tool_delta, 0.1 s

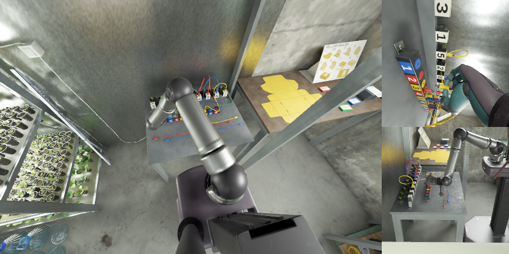R -96 744 589, 79 53 31, -28 -13 95, 1, tips 15 35 107, 19 55 109, 6 45 62, -10 43 55, -22 42 51. Base. Head -12 58. Camera 854, 0 85 53, 100 0 0

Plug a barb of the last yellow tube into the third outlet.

R493516534503477488499t504525481i507471474m500500500r500499501l500500500 B500500500
